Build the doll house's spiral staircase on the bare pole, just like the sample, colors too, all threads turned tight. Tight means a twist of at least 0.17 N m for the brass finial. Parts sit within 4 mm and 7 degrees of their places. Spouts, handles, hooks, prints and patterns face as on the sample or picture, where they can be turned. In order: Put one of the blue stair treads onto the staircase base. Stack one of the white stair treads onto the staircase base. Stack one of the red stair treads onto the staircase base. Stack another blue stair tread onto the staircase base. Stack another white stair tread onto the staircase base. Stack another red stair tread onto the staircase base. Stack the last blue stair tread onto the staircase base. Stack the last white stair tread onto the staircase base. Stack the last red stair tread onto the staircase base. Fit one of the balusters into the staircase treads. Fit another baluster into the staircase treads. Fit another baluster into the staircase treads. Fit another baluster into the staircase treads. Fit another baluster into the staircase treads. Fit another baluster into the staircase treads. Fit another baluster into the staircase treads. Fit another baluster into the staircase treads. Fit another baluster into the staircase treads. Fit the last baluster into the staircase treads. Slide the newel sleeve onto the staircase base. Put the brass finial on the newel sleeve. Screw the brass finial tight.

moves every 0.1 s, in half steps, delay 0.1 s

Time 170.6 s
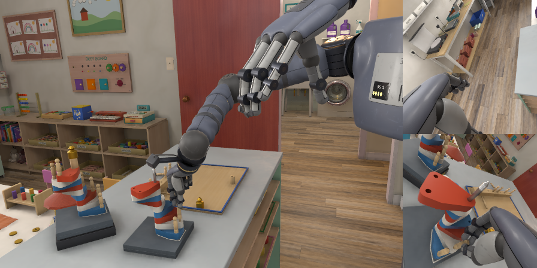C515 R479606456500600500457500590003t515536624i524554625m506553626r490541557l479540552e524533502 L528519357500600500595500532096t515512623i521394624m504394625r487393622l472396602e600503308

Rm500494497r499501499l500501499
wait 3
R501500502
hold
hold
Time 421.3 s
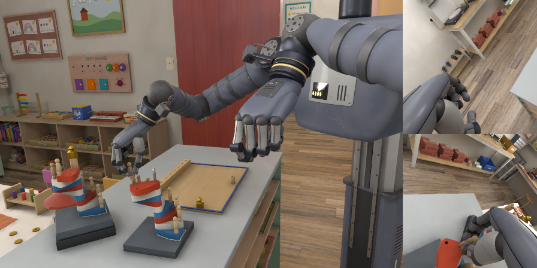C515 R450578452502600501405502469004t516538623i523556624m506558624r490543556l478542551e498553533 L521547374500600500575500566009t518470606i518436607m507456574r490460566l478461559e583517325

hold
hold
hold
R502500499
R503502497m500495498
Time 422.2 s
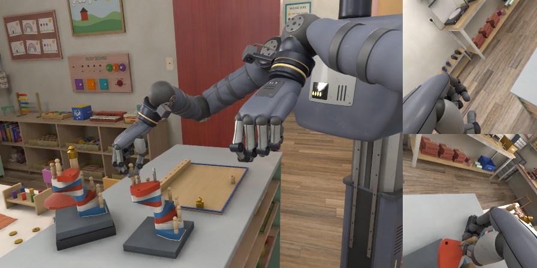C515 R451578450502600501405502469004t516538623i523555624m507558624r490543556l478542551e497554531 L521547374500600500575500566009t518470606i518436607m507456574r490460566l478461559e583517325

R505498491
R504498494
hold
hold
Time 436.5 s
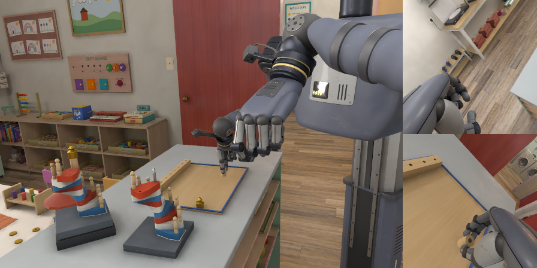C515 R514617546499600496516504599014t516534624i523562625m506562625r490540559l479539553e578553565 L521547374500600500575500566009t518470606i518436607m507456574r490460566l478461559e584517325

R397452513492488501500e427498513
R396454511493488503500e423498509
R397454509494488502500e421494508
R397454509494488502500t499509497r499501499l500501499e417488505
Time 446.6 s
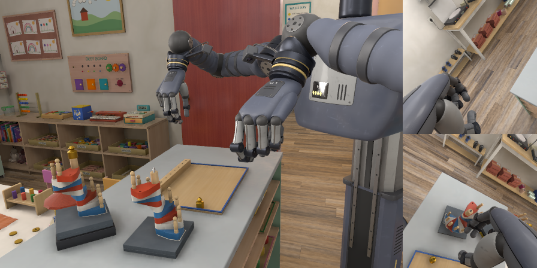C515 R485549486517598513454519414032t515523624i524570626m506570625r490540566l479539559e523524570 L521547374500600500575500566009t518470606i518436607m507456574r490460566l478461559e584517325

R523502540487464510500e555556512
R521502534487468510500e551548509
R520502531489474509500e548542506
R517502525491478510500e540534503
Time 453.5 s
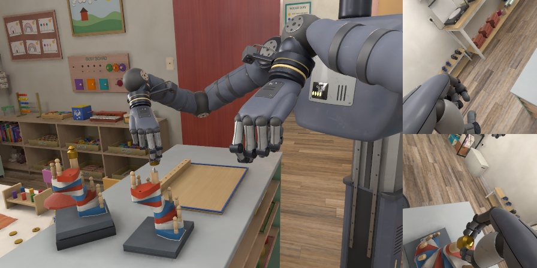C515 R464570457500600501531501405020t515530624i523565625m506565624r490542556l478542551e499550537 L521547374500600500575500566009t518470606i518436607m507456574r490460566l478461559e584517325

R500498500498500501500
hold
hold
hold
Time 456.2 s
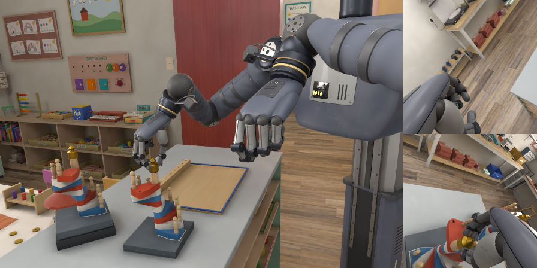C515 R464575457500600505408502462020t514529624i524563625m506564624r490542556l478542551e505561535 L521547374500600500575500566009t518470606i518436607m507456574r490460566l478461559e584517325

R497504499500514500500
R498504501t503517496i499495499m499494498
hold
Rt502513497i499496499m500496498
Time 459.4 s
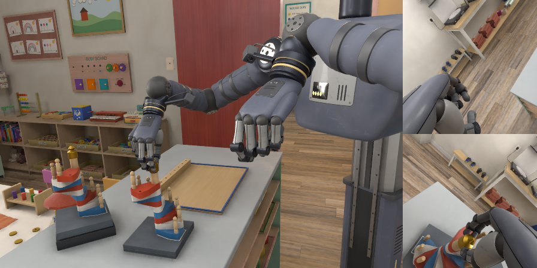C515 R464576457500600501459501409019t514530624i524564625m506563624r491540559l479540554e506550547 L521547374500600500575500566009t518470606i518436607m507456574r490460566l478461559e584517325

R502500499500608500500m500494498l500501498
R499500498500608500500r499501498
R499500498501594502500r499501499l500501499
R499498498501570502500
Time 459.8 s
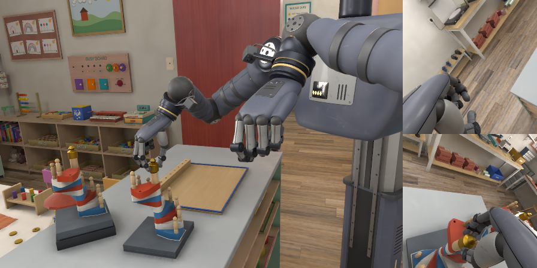C515 R464576457500600499404500471018t514530624i524564625m506563624r490542557l479541551e506561537 L521547374500600500575500566009t518470606i518436607m507456574r490460566l478461559e584517325

R499498498502542499500
Rr500501499
hold
hold
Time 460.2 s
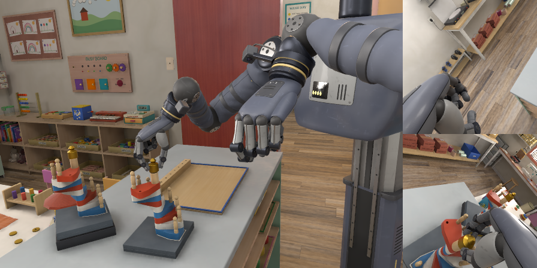C515 R464576457500600500401500489019t514530624i524564625m506563624r490543556l478541551e505563531 L521547374500600500575500566009t518470606i518436607m507456574r490460566l478461559e584517325

Rt502511497i499493498m500496499
R500500500500498500500t501503500i500498500m500499500
Rt500499500i500501500m500501500
R500500500500494500500t500498500i500502500m500502500
R500500500500478500500t500497500i500504500m500504500
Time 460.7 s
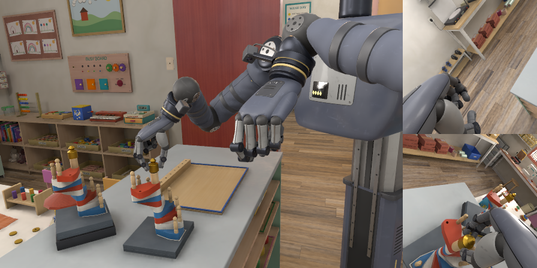C515 R464576457500600500401500488022t514528624i524565626m506564625r490543556l478541551e505563531 L521547374500600500575500566009t518470606i518436607m507456574r490460566l478461559e584517325

R500500500500458500500t500496500i500504500m500505500
R500500500502430499500
R501500502502406499500r500498502l500499502
R501500502500394500500t501499500i500501500m500501500r500499504l500499503
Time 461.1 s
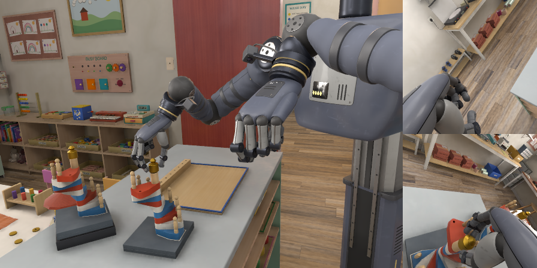C515 R464577457500600501413501450030t514524624i524569625m506569625r490542556l478541551e507559539 L521547374500600500575500566009t518470606i518436607m507456574r490460566l478461559e584517325

R499500503497394499500t501499500m500501500l500499503e501456539
R498498501497394499500r500499506l501499505
R497498499497394499500r500499505
R497500499497394499500r500499505l501499504
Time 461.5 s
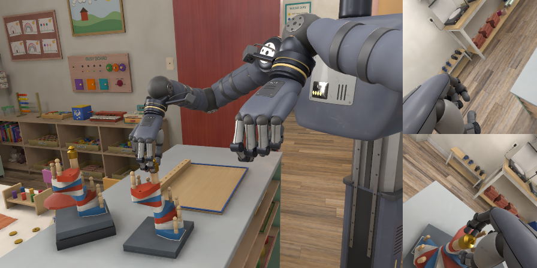C515 R464576457500600501474501404031t515524624i524570625m506570625r490540562l478540556e506549547 L521547374500600500575500566009t518470606i518436607m507456574r490460566l478461559e584517325

R499500498499394498500t500502500i500497500m501499500r500500503l500499503
R499500498500410500500t500505500i500495500m501496500l500500502
R499498498498436501500i500495500
R502500499500466500500t500504500i499494500m500496500
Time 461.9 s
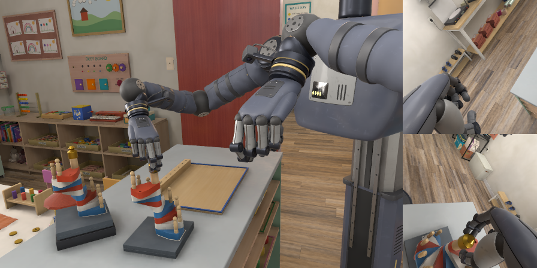C515 R463577457500600500542500409026t515526624i524567626m507568625r490540566l479539560e498550537 L521547374500600500575500566009t518470606i518436607m507456574r490460566l478461559e584517325

Rt500504500m500496500
Rt500499500i500499500m500496501
R501500502500504500500t501502499i500497499m499500500
R501500502500518500500t501508498i499494498m499498499r500500499l500500499
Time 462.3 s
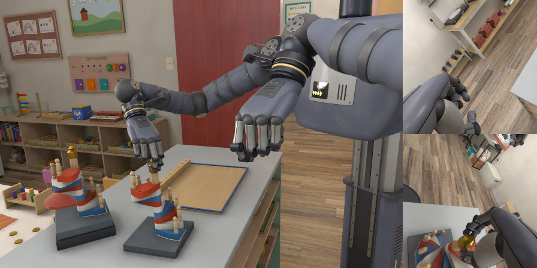C515 R464576457500600500550500413022t514527625i524565626m507564626r490540566l479539560e496550533 L521547374500600500575500566009t518470606i518436607m507456574r490460566l478461559e584517325

R499500503500536500500t502514497i499492498m500496498r500500497l501500497
R501500502500566500500t502513497
R501500502501592502500i499492498m500495498r500500497l501501497e541494561
R503500501501604502500t502512497i498491498r500500497l501500497
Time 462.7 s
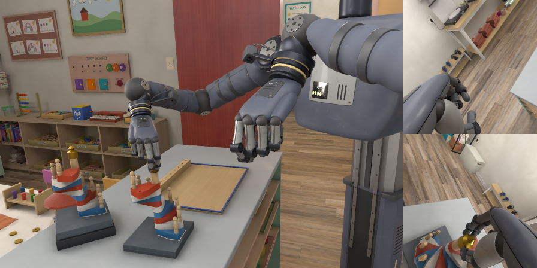C515 R464577457500600501515501401020t514529624i524564626m507564625r490540563l479539557e500549540 L521547374500600500575500566009t518470606i518436607m507456574r490460566l478461559e584517325

R502500499498606501500t502514496i498490497m499493497e539516531
R502500499498606501500t502516495i498489497r500500497l500500498e530534505
R502500499500606500500r500500497l500500498
R499500498500606500500t503516495l500500498e502548458
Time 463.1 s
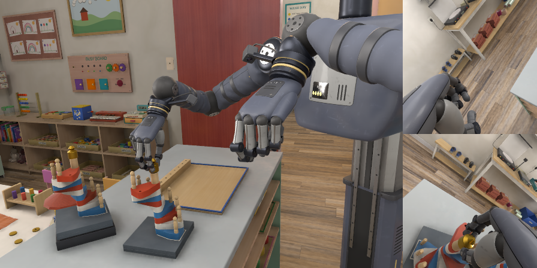C515 R464577457500600500442500419019t514529624i524563626m506564625r490540560l479540554e508552547 L521547374500600500575500566009t518470606i518436607m507456574r490460566l478461559e584517325

R499500498501608502500r500501498l500501498e488548436
R499500498501594502500
R499498498501570502500
R499498498502542499500t503517495r499501499l500501499
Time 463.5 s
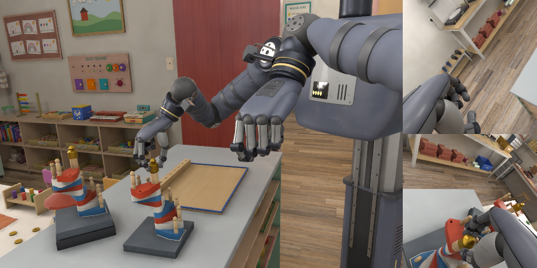C515 R464577457500600499402499481019t514529624i524563626m506563624r490541558l479541552e506563533 L521547374500600500575500566009t518470606i518436607m507456574r490460566l478461559e584517325

R500500500502518499500
hold
Rr500501499
Rt503516496i499491497
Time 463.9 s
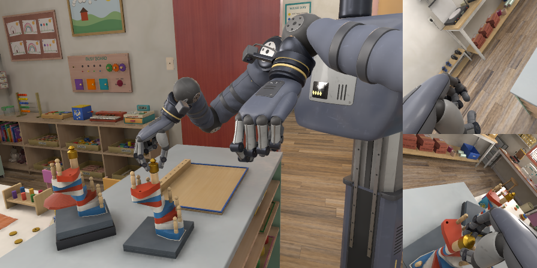C515 R464577457500600500401500489019t514529624i524563626m506563624r490542557l478541551e506564531 L521547374500600500575500566009t518470606i518436607m507456574r490460566l478461559e584517325

Rt502508498i499496499m500497499
R499500498500498500500t500499500i500501500m500501500r500499500
Rt500498500i500502500m500502500
R500500500500496500500t500498500i500503500m500503500
R500500500502486499500t500497500i500504500m500504500
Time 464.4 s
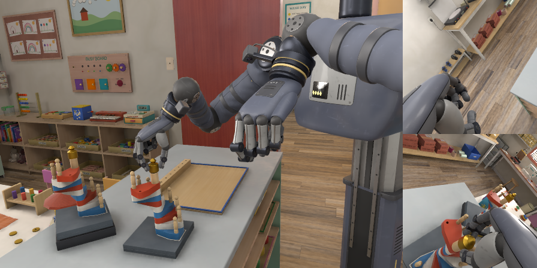C515 R464577457500600500401500488023t514526624i524565626m506565625r490541556l478541551e506564531 L521547374500600500575500566009t518470606i518436607m507456574r490460566l478461559e584517325

R500500500500468500500t501496500i500507500m500504500r500499502l500499502
R501500502500442500500t501497500i500505499m500503500r500499506l500499503
R501500502500412500500t501499500m500502500r500500505l501497504
R501500502500396500500r500500503l501499505
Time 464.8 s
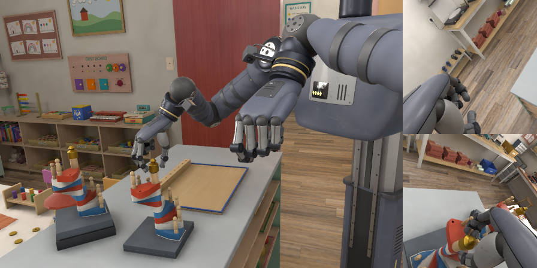C515 R464577457500600501410500457032t514523624i524571625m506569625r490540560l478540553e507560537 L521547374500600500575500566009t518470606i518436607m507456574r490460566l478461559e584517325

R499498503499394498500r500500502
R498498501497394499500i500499500r500500502l500500503
R497498499497394499500r500500502
R497498499498394501500r500500502l500500502e471502467
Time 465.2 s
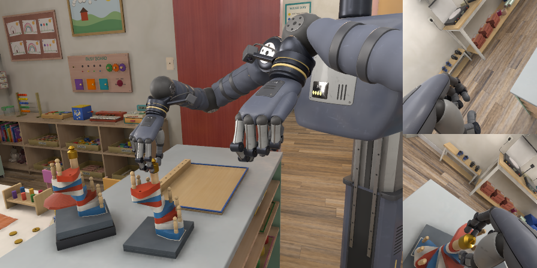C515 R464577457500600501476501403032t515523624i524570625m506570625r490540564l479539558e505548547 L521547374500600500575500566009t518470606i518436607m507456574r490460566l478461559e584517325

R497498499498392501500r500500502
R499500498499402498500t500505500i500494500m501494500r500500502
R499500498499426498500i500491500m501491500
R502500499500454500500i500496500m500496500
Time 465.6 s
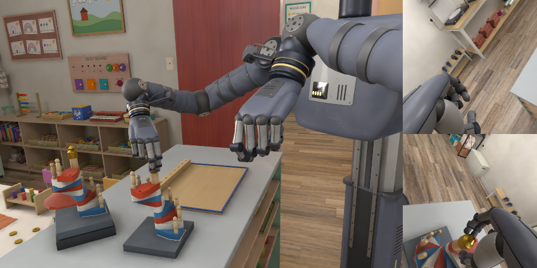C515 R464577457500600500538500407027t515525624i524567625m506567625r490540566l478539560e499550538 L521547374500600500575500566009t518470606i518436607m507456574r490460566l478461559e584517325

Rt500504500i500501500m500496500
Rt500501500i499499500m500499500
R501500502500502500500t501507498i499495499m500496499r500500499l500500499
R501500502500512500500t502512496i499492498m500494497r500500497l501500497
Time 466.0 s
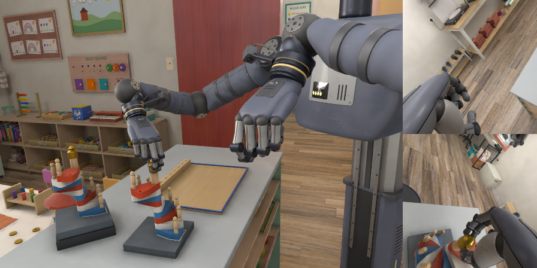C515 R464576457500600500550500413021t514529624i524565625m506564625r490540566l478539560e496550533 L521547374500600500575500566009t518470606i518436607m507456574r490460566l478461559e584517325

R501500502500528500500t502516495i499491497m499492496
R501500502501554502500t502510498i499494499m500495498r500500497
R501500502501582502500t502511497m500494498r500500497l501500498
R501498502500600500500t502513496i499493498m500494498l501500498
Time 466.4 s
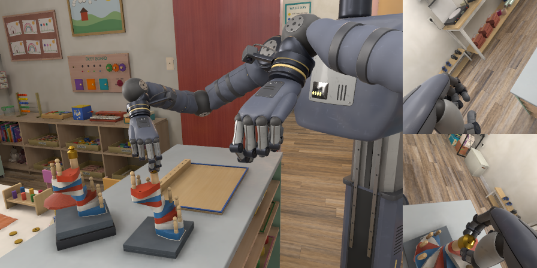C515 R464577457500600501523501403019t514530624i524564625m506563624r490540563l479539557e499550538 L521547374500600500575500566009t518470606i518436607m507456574r490460566l478461559e584517325

R503500501500606500500t502514496i499492497m499493497r500500497l500500498e540504544
R502500499498606501500m499492497r500500497l500500498e536528517
R502500499498606501500l500500498
R502500499501608502500t503514496i499492498r500501498l500501498e506544469
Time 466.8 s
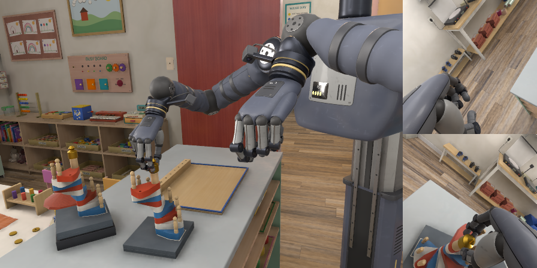C515 R464577457500600500449500414018t514530624i524564625m506562625r490540559l479539554e507551547 L521547374500600500575500566009t518470606i518436607m507456574r490460566l478461559e584517325

R502500499501610502500
R501498497500602500500e482546432
R499498498500580500500r499501499l500501499
R499498498501552502500
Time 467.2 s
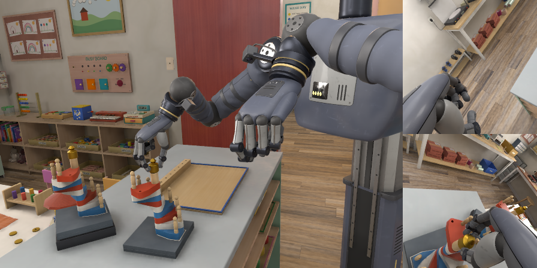C515 R464577457500600499404500472018t514530624i524564625m506562625r490541558l479540552e507560538 L521547374500600500575500566009t518470606i518436607m507456574r490460566l478461559e583517325

R501498497503526501500
Rr500501499l500501499
hold
R500498500500500500500
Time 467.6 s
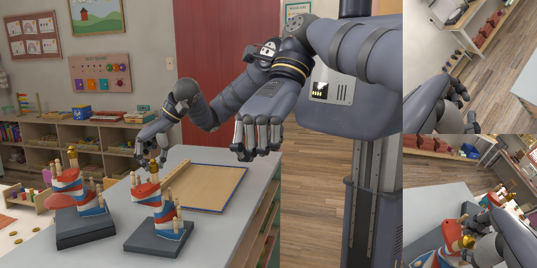C515 R464577457500600500401500489018t514530624i524564625m506562625r490542556l478542551e505563531 L521547374500600500575500566009t518470606i518436607m507456574r490460566l478461559e583517325

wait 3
Rt503513496i499493498m500494497r500501499
R499500498500498500500t501506499i499497499m500497499
Rt500499500i500501500m500501500r500499500
R502498499500494500500t500499500i500502500m500502500r500499501
R502500499500478500500t500498500i500503500m500503500
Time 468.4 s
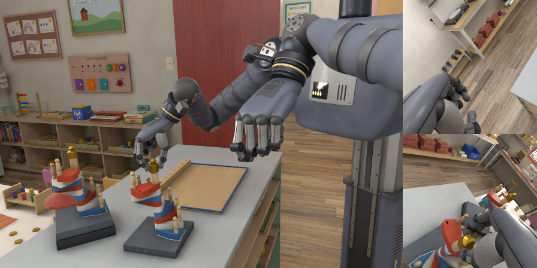C515 R464577457500600500401500488020t514528624i524564625m506562625r490542556l478542551e505563531 L521547374500600500575500566009t518470606i518436607m507456574r490460566l478461559e584517325

R500500500500458500500t500497500i500504500m500504500
R500500500500430500500t501496500i500504500m500506500r500499502l500499501
R501500502499406498500m500506500r500499506l501497503
R501500502499394498500m500503500l500499504
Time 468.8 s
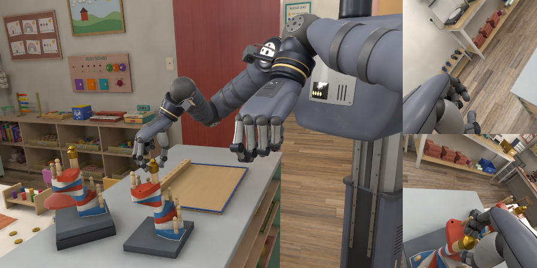C515 R464577457500600501409500458028t514525624i524569625m506567625r490541557l478542551e507559539 L521547374500600500575500566009t518470606i518436607m507456574r490460566l478461559e584517325

R498500501500394500500i500501500l501498504
R498498501498396501500r500500502l500499505
R498498501497398499500r500500502
R497500499499396498500r500500502l500500503
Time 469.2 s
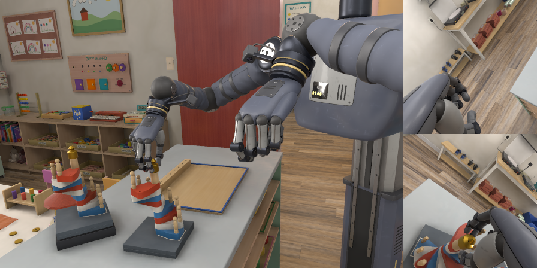C515 R464577457500600501464501407032t515523624i524570625m506570625r490541563l479539556e506548548 L521547374500600500575500566009t518470606i518436607m507456574r490460566l478461559e584517325

R499500498499394498500t500501500i500499500r500500503
R499500498498410501500t500509500i500491500m501491500
R499500498498434501500t501503500i500499500m501499500r500500501
R502498499500462500500t500499500i500499500m500500501
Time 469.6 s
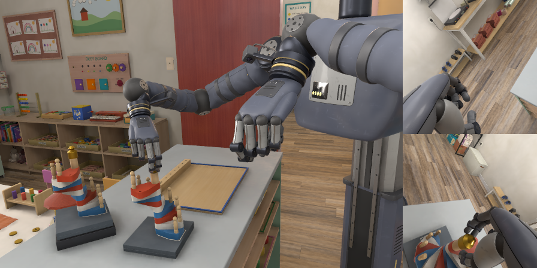C515 R463577457500600500535500406028t515525624i524568625m506569625r490540566l478539559e498549538 L521547374500600500575500566009t518470606i518436607m507456574r490460566l478461559e584517325

R503498501t500499500m500496500
R501500502t500506499i499495499m500496499
R499500503500504500500t501514497i499492499m500493498r500500497l501501498
R498500501500518500500t502517495i499491498m499493497
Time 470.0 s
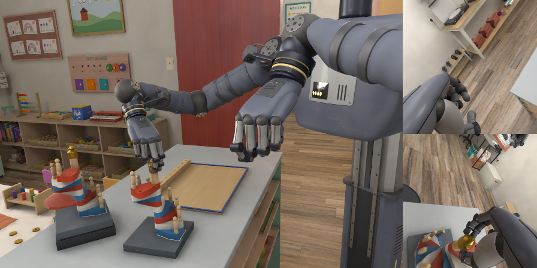C515 R464577457500600500550500414022t515528624i524565625m507565625r490540566l478539559e496549534 L521547374500600500575500566009t518470606i518436607m507456574r490460566l478461559e584517325

R500500500500534500500t501515496m499492497r500500497l501501497
R500500500500562500500t501515496i499492498m499491497r500500497
R500500500501590502500m500492497r500500497l500500498
R502500499501602502500r500500497l500500498
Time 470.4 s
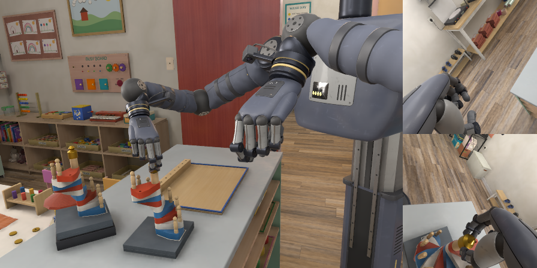C515 R464577457500600500526500404019t516530624i524564625m506564625r490541562l479540556e500549540 L521547374500600500575500566009t518470606i518436607m507456574r490460566l478461559e584517325

R502500499500602500500r500500497l500500498e532494541
R500500500499602498500e525514518
R500500500500602500500r500501497l500501498
R500500500500602500500
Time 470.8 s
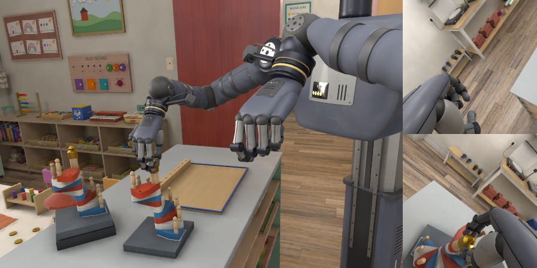C515 R464577457500600501445501416019t515530624i524564625m506564625r490540559l479540554e507549548 L521547374500600500575500566009t518470606i518436607m507456574r490460566l478461559e584517325

R499502498498606501500
R499500498500600500500r499501499l500501498
R499500498500578500500
R499500498503550501500
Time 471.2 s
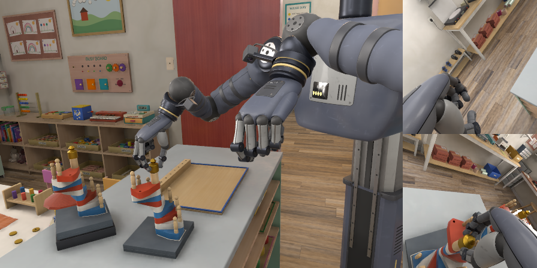C515 R464577457500600499406500467019t515530624i524563625m506564625r490541557l478541552e505557539 L521547374500600500575500566009t518470606i518436607m507456574r490460566l478461559e583517325

R500500500503524501500r500501499
hold
hold
hold
